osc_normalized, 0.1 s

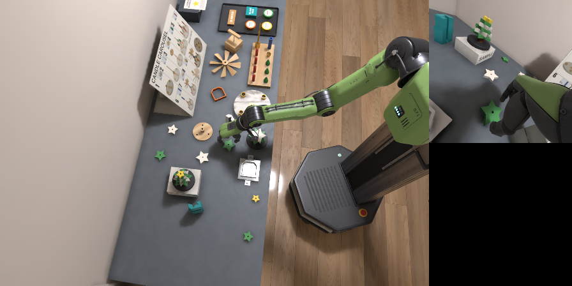R 631 -213 836, 1 5 -100, 98 -22 0, 32, tips 15 14 124, 15 79 125, 6 44 74, -10 40 66. Base. Camera 761 309 2164, -5 -37 -93, -97 23 -4

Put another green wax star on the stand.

[0.000, 0.000, -0.035, 0.000, 0.000, 0.000, 0.33, 0.000, 0.000, 0.000, 0.000, 0.000, 0.000, 0.000, 0.000, 0.000, 0.000, 0.000, 0.000, 0.000, 0.000, 0.000]
